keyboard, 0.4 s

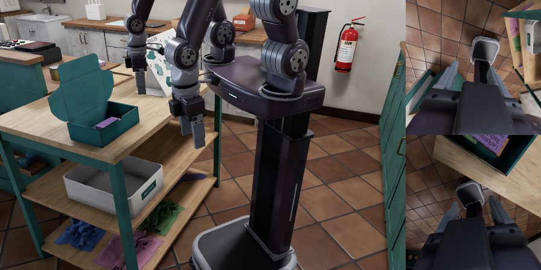R -229 400 1086, 0 100 -1, -25 1 97, 71. L -27 402 717, 10 99 5, -45 0 89, 70. Base. Camera 602, 0 49 87, 100 0 0

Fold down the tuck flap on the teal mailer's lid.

B 38 31 -12.2
